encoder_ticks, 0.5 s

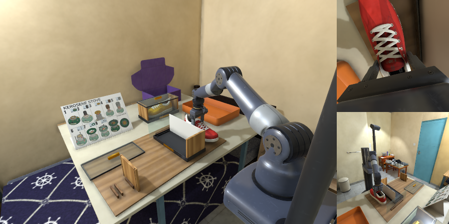R joints 18 73 41 0 66 157, 664 -194 877, 0 0 -100, -9 100 0, 77. Torso joints 581. Base. Camera -127 584 1480, 75 -51 -41, -58 -81 -4
2250,2883,2516,2048,2794,3836,77,581,0,0,2048

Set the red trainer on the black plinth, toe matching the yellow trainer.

2246,2755,2523,2048,2913,3762,72,581,0,0,2048
